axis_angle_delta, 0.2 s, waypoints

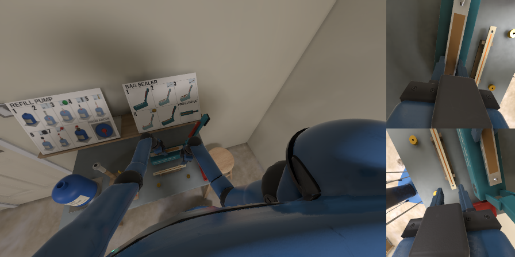R 460 -91 132, 8 33 -94, 97 -24 0, 38. L 586 8 92, -2 -34 -94, -100 7 0, 29. Base. Camera 99 -26 968, 56 -21 -80, -35 -94 0

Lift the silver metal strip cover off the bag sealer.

left position: 0.0 0.0 1.1; gripper: 2.0
base: 0.0 0.0 0.0
